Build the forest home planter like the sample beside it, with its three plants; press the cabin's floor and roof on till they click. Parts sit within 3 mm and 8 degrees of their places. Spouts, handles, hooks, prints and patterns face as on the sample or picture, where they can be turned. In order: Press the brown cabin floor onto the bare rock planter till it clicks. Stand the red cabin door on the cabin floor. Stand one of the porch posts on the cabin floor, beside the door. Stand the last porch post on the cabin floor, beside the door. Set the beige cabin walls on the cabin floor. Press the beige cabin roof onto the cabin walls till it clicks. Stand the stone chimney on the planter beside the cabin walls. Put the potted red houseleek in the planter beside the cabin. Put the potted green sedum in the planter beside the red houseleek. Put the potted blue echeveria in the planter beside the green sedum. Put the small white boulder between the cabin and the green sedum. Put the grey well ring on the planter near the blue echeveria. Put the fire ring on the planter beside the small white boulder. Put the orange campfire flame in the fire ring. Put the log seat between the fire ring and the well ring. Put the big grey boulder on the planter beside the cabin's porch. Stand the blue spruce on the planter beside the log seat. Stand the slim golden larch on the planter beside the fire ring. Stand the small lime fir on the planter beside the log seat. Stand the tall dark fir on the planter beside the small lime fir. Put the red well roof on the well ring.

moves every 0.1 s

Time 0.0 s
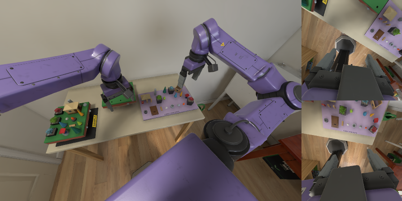C552 R547589350500600500583500555094e611566306 L466596321500600500583500555094e416530255 E466553

hold
L497500497
L491500494500499500500
L480500486500498500500
L468500478500496500500
L457500469500495500500
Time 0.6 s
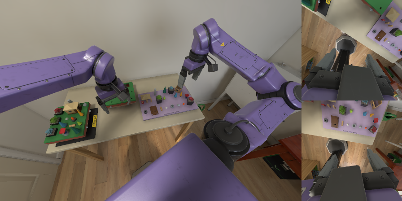C552 R547589350500600500583500555094e611566306 L460596317500600500582500557094e410529250 E466553

L450500464500493500500
L447499461500492500500
L446500460499491500500
L446500461499491500500
L446500461499491500500
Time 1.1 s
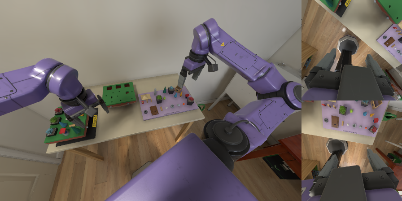C552 R547589350500600500583500555094e611566306 L438596301501600501575499566094e393529231 E466553

L446499461499491501500e476505445
L446499460499490501500e480507444
L446500460499490501500e483510445
L446500461499490500500
L446500461499490500500
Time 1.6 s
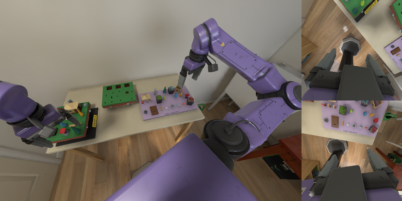C552 R547589350500600500583500555094e611566306 L415596284501600501565499576094e384534206 E466553

L446500461499490500500
L446500461499490501500
L446500461499491501500
L445500461499492501500e496535456
L445500461499492501500e496543460
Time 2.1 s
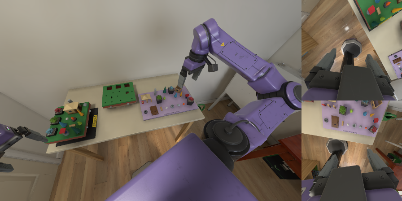C552 R547589350500600500583500555094e611566306 L391596268501600501554499584094e380545184 E466553

L447500462499492501500e497546467
L450500464499493501500e499544473
L458500471499494501500e501533480
L470500479e501523488
L482499488
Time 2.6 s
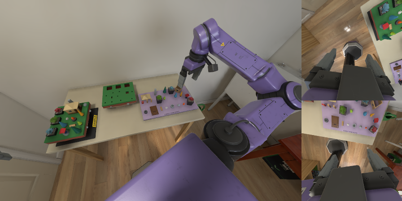C552 R547589350500600500583500555094e612566306 L372597254500600501545499589094e380563173 E466553

L492499494
hold
hold
hold
hold
R499501501501499500500
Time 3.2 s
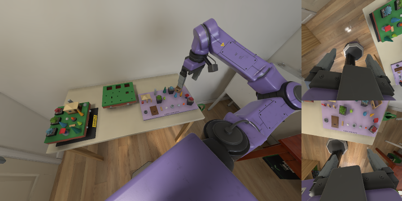C552 R547589350500600500583500555094e611566306 L370597252500600500545500589094e380564172 E466553

R499504504502496499500
R498507508503493499500
R496510512504490498500
R494513515506487498500e496506508
R493515518507484497500
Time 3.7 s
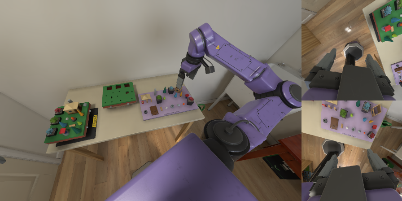C552 R546593354502600506575495565094e611567307 L369596252500600500545500589094e380564172 E466553

R491517521509481496500
R489519524510478495500
R485521526511474494500
R482521528512471493500
R478521529514467491500
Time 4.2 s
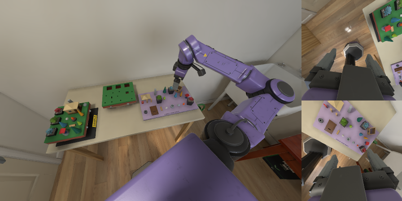C552 R540602365505597522546478586094e608569312 L369596252500600500545500589094e380564172 E466553

R474521530515464489500
R470521529517461488500
R466520528518458486500
R462518526519455484500e487505516
R458516524520453482500
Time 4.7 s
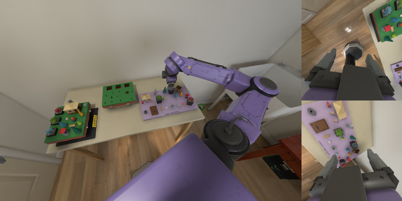C552 R526611377503587549483452586094e603572319 L369597252500600500545500589094e380564172 E466553

R455515521521452480500
R454513517522453479500
R455512513523455479500
R457509509524458480500
R461508506525462482500
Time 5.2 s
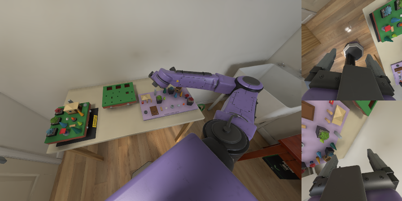C552 R507617384486568572422447535094e597576325 L370597252500600500545500589094e380564172 E466553

R466507503525466484500
R471506501524469486500
R477507498523470487500e493455503
R482509494521471487500e486425506
R489511491521469485500e484418504
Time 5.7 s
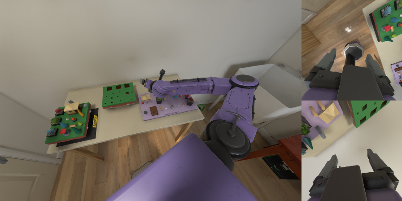C552 R493620383465550579411457487094e594575327 L369597252500600500545500589094e379564172 E466553

R499520489524463478500e487419498
R513521489528455468500e491414490
R526530485531445455500e492414483
R536537481533435442500e490419479
R542541478533430433500e487427478
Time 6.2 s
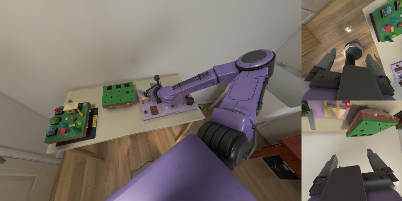C552 R493628375439548563434513426094e589551327 L370596252500600500545500589094e380564172 E466553

R542536479530433435500e482440481
R533526481524441446500e477456488
R533520484521443451500e474461489
R538514486518444455500
R542508488514445459500
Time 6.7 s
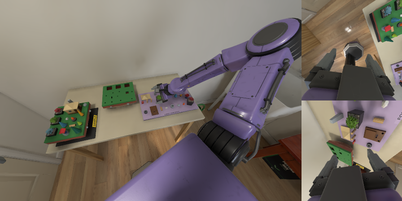C552 R509638368448580531541555428094e581530320 L370597252500600500545500589094e380564172 E466553

R545502489511447463500e476471486
R546498491508450467500e477474486
R545494492505454471500e478477486
R542491493502459474500e479480487
R539488493500463477500e481482487
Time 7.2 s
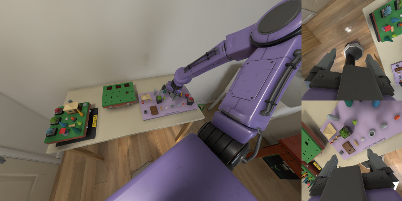C552 R529636364475596512595527483094e572518313 L370596252500600500545500589094e380564172 E466553

R537487494498467480500e482485488
R533485495497470483500e484487489
R528486495497475486500e486489491
R522488496497479489500e489491493
R518490497497484491500
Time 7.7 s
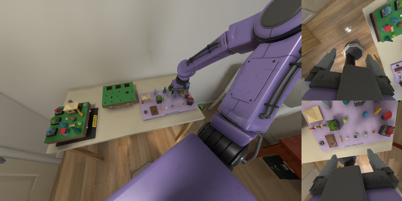C552 R543630362495600503597504523094e566513308 L369596252500600500545500589094e380564172 E466553

R513492498497489493500
R508495498498493496500
R504498499499497498500
hold
R500500500
hold
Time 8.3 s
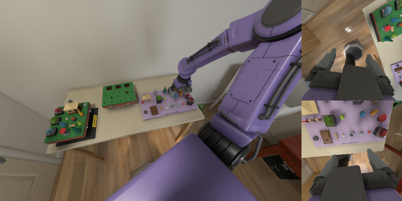C552 R546628361500600500595500530094e565512307 L369596252500600500545500589094e380564172 E466553

hold
hold
B501500504
B503500511
B505500521
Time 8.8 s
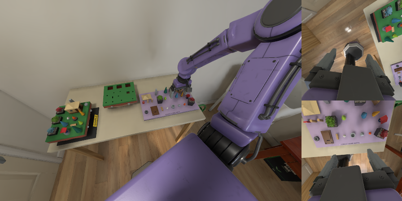C552 R545628361500600500595500530094e565512307 L369596252500600500545500589094e379564173 E466553

B507500530
R498500500 B509500539
R498500500 L499501499500499500500 B511500547
B513501555
L499500499 B515501563
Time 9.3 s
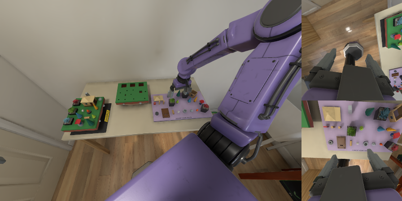C552 R545628361500600500595500530094e566512305 L369596252500600500544500590094e379565174 E466553

L499500499 B517501569
R499500500 L499500499 B518501574
B519501579
R499499500 B520502584
R499499500 B521502587
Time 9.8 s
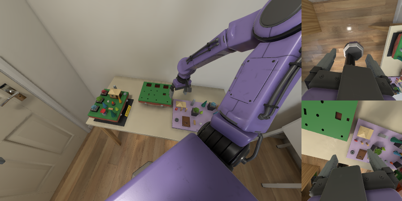C552 R545628361500600500595500530094e567512305 L369596252500600500544500590094e379565175 E466553

R499499500500499500500 B521502589
L499500499 B522502589
B522502590
L500500499 B522502590
B521502588
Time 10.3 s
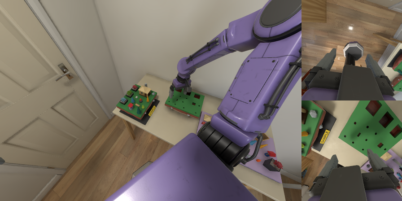C552 R545628361500600500595500531094e568512304 L369596252500600500544500590094e379565175 E466553

B520502585
B520502581
B519502577
B518502572
B515501565
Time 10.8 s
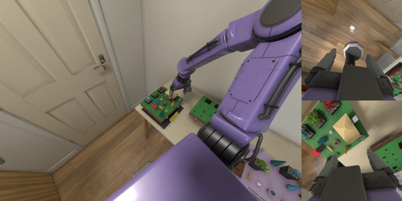C552 R545628361500600500595500531094e567512305 L369597252500600500544500590094e379565174 E466553

R501500499 B514501558
L501499500 B512501551
B511501544
R501500500 B508501535
R501500500500501500500 B506501526
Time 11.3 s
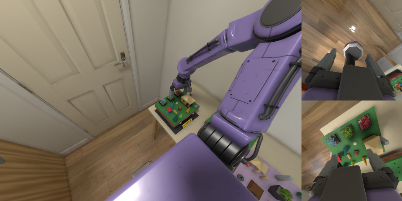C552 R545628361500600500595500531094e566512307 L369597252500600500544500590094e380565173 E466553

L501500501 B504501518
R502500499
R502500499 B501501499
B501501489
B502501480
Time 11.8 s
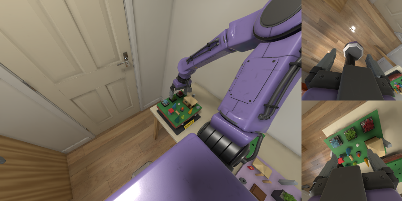C552 R545628361500600500595500530094e564512308 L369597252500600500544500590094e380564172 E466553

B502501471
R501500501 L500500502500501500500 B503501463
B505500454
L501499502 B506500446
R501500500 B506500439
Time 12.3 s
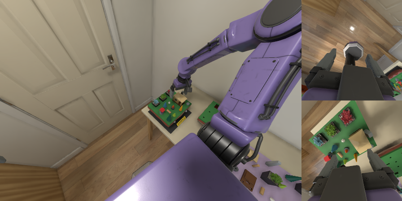C552 R546628361500600500595500530094e563512308 L370597253500600500545500589094e381564170 E466553

B506500433
B508500427
B509500421
R501500500 B509500417
B509500412
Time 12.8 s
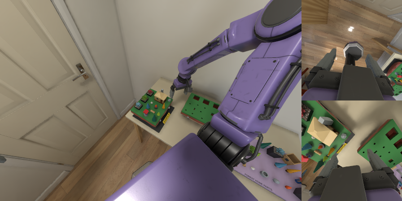C552 R546628361500600500595500530094e563512308 L370597253500600500545500589094e382564169 E466553

L501500501 B509500409
B509500407
B509500406
B510500406
B510500407
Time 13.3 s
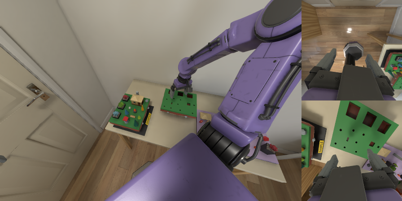C552 R546628361500600500595500530094e562512308 L370596253500600500545500589094e381564168 E466553

B510500408
B510500410
B509500413
B509500418
B508500423
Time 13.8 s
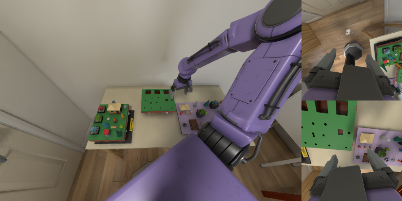C552 R546628361500600500595500530094e563512308 L370596253500600500545500589094e381564169 E466553

B508500430
R499500500 L499500499 B507500436
B506501444
B505501451
L500500499 B505501460
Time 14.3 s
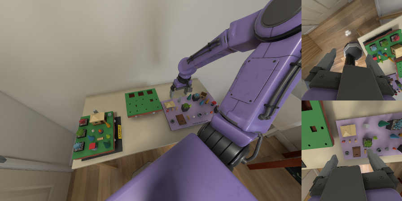C552 R546628361500600500595500530094e564512308 L370596253500600500545500589094e380564171 E466553

B504501469
R499500500 B503501478
R498500500 L499500499 B502501487
L500500498
hold
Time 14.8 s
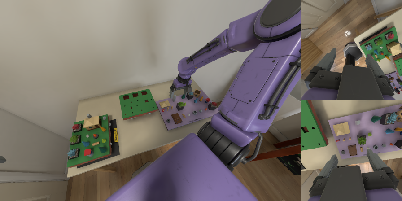C552 R545628361500600500595500530094e564512307 L369596253500600500545500589094e380564172 E466553

hold
hold
R500500500
hold
hold
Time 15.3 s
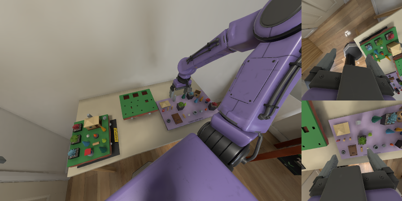C552 R545628361500600500595500530094e564512307 L370597253500600500545500589094e380564172 E466553

hold
B500500500
E488500
E468501
E451502
E452502
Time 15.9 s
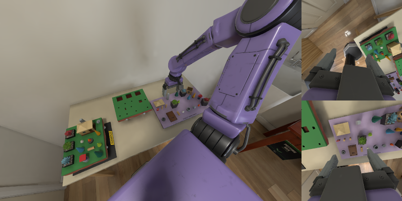C552 R530628366500600500591500541094e555512315 L368596237500600500534500594094e388564159 E459553

hold
hold
hold
hold
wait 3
R500498499
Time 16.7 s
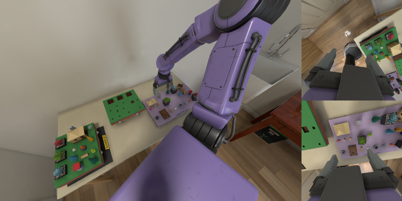C552 R519628368500600500587500549094e548512319 L368596226500600500526500596094e394564150 E455553

R501499499
R502506496
R504518492
R506535487
R508547484
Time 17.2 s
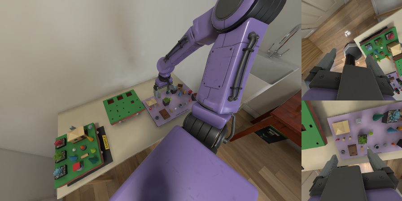C552 R520633366500600500587500549094e547513321 L368596226500600500526500596094e394564150 E455553

R509556482
R510559481500500500493
R510558480
R510553481500501500489
R508544483
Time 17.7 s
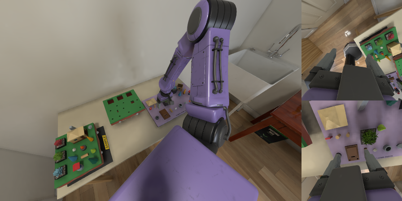C552 R524658358500600499587500549076e537523334 L368596226500600500526500596094e394564150 E455553

R507534486501500500494
R505522490
R504513492
hold
hold
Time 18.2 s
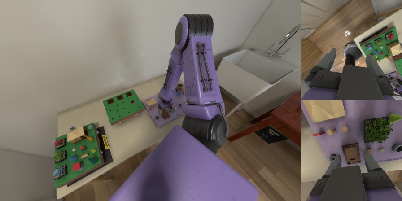C552 R526668353500600500587499549070e532530339 L368596226500600500526500596094e394564150 E455553

R500500500
hold
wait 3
R499507500499501501500
R499514500
R499518500
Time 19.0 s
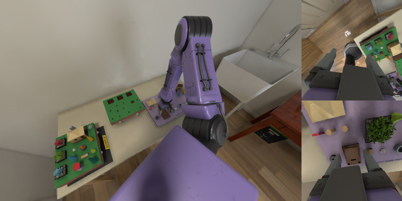C552 R526670353500600500588501548070e532532341 L368596226500600500526500596094e394564150 E455553

R500517500
R500511500
hold
R500501500
hold
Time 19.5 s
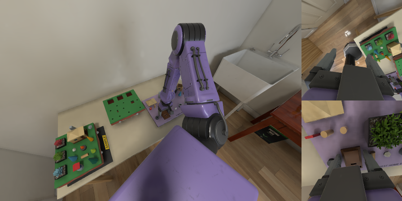C552 R526675353500600499588501548070e530536343 L368596226500600500526500596094e394564150 E455553

R500500500500500500460
R500500500500500500460
R500500500500500500460
R500500500500500500490
R500500500500500500490
R500500500500500500490
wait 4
R500495500
R500488500
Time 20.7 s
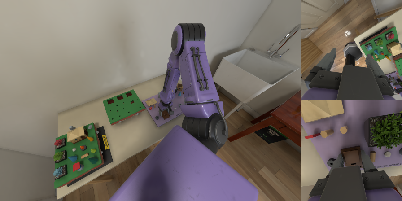C552 R526674353499600499588501548055e530536343 L368596226500600500526500596094e394564150 E455553

R499477501
R494468501
R480462504
R464459508
R450462511
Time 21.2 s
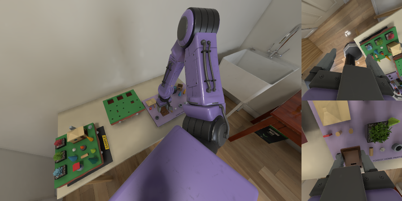C552 R520661354499600500588501548055e532525335 L368596226500600500526500596094e394564150 E455553

R442466513e485485483
R438472514e482492489
R437476515e480498493
R436480515e476503496
R435483515e474507498
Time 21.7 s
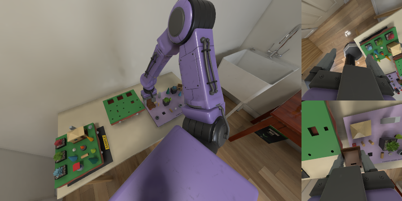C552 R497650360500600499588500548055e524521330 L368597226500600500526500596094e394564150 E455553

R435487515e472511500
R437491514e471515502
R447497512e473517503
R459502509e478517504
R474506506
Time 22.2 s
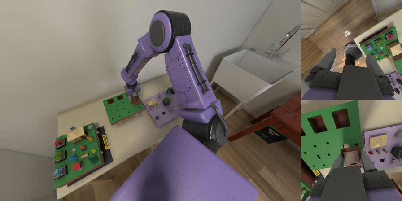C552 R469645366500600499588500548055e512528331 L368597226500600500526500596094e395564150 E455553

R485506504
R493504502
hold
hold
hold
hold
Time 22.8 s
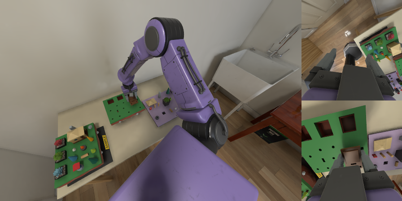C552 R465647367500600500588501548055e509530331 L368596226500600500526500596094e394564150 E455553

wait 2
R500506500
R500513499
R501519499
R500519500
R500516500
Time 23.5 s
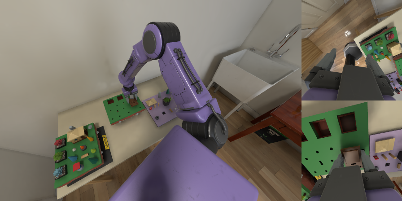C552 R465652367500600499588501548055e507533333 L368596226500600500526500596094e394564150 E455553

R500513500
hold
R501505500
hold
hold
R501504500
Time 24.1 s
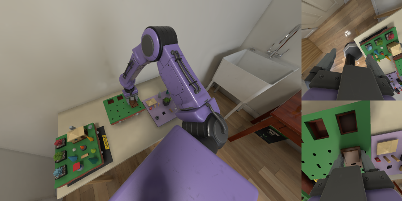C552 R465656367499600500588501548055e506536334 L368596226500600500526500596094e394564150 E455553

R501508500
R500511500
R500514500
R501514500
hold
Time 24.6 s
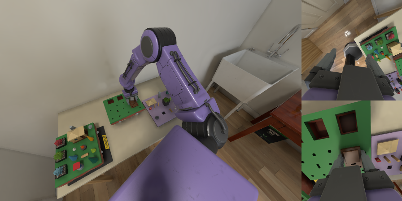C552 R464656368499600500588501548055e505537335 L368597227500600500526500596094e394564151 E455553

hold
hold
hold
R501510500
R501507500
R501503500
